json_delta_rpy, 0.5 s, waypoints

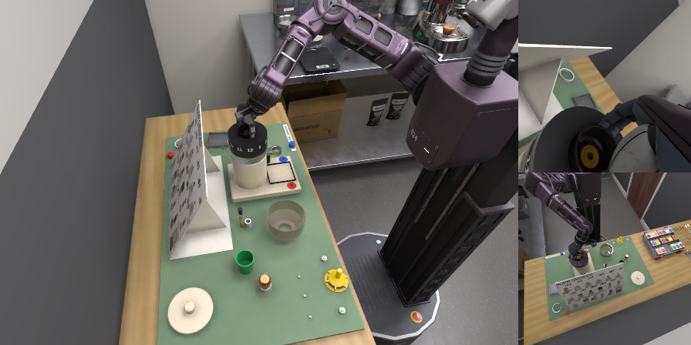R 553 -212 1060, 0 0 -100, 33 -94 0, 52, tips 14 7 105, 20 72 105, 5 72 105, -9 35 47, -18 35 43. Base. Camera 637 539 1665, -11 -68 -73, -98 18 -2

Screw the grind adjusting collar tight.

{"arm": {"position": {"x": -0.7, "y": 1.0, "z": 1.2}, "rotation": {"roll": 0.3, "pitch": 0.1, "yaw": 27.6}, "grip": 0.79, "thumb": {"thumb_x": 0.5, "thumb_y": -5.9, "thumb_z": 0.0}, "index": {"index_x": 0.1, "index_y": 6.0, "index_z": 0.0}, "middle": {"middle_x": -0.3, "middle_y": 5.8, "middle_z": -0.2}, "ring": {"ring_x": 0.0, "ring_y": -1.0, "ring_z": 0.0}, "little": {"little_x": 0.5, "little_y": -0.4, "little_z": 0.0}}}
